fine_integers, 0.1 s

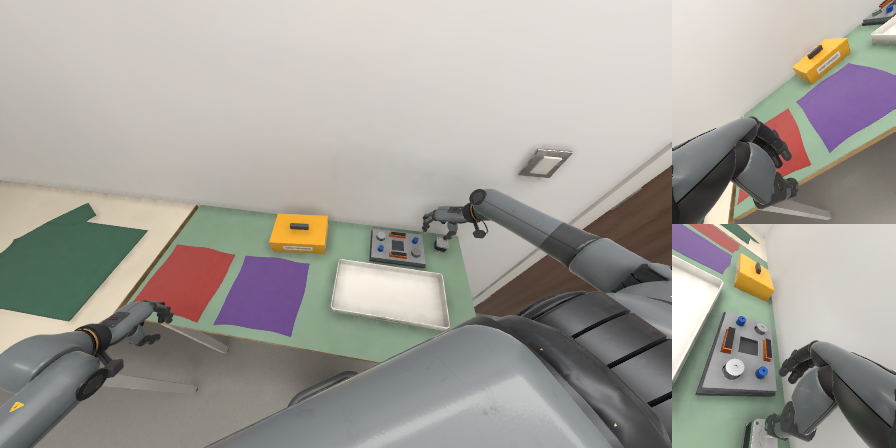R 443 -542 94, 2 -1 -100, 87 49 1, 56, tips 16 11 123, 27 83 125, 6 83 125, -13 40 66. L 428 333 131, 0 0 -100, -90 43 0, 24, tips 17 -26 123, 25 -67 124, 6 -67 124, -13 -41 66. Base. Camera 121 -28 739, 59 -23 -78, -36 -93 0
44286,-54214,9425,15793,26948,-1,5551,1625,1074,12319,2681,8262,12462,560,8288,12460,-1308,3983,6622,42837,33310,13079,-16816,26528,69,2429,1707,-2625,12310,2537,-6728,12427,560,-6680,12434,-1315,-4070,6646,0,0,0

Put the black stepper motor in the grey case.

43551,-55648,9209,13732,28141,-86,5561,1635,1074,12321,2651,8284,12462,560,8295,12456,-1331,3994,6597,42825,33313,13084,-16816,26529,76,2485,1713,-2602,12313,2535,-6734,12425,560,-6679,12434,-1335,-4058,6589,-1,-1,0
